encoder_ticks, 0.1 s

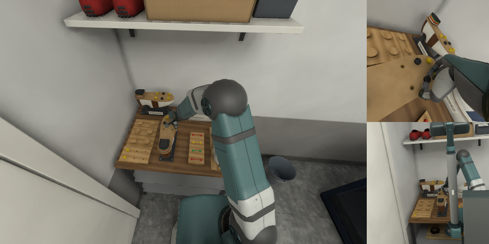R joints -28 36 108 -1 0, 565 289 125, 0 0 -100, 88 48 0, 12, tips 17 28 107, 18 66 108, 6 44 74. Torso joints 652. Base. Head 5 50. Camera 17 180 813, 64 6 -77, 9 -100 0
1726,2462,3277,2034,2047,12,17,28,107,18,66,108,6,44,74,652,0,0,2048,2105,2618

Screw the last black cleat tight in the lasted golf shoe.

1725,2461,3277,2035,2048,7,17,33,107,18,61,108,6,44,74,652,0,0,2048,2106,2618
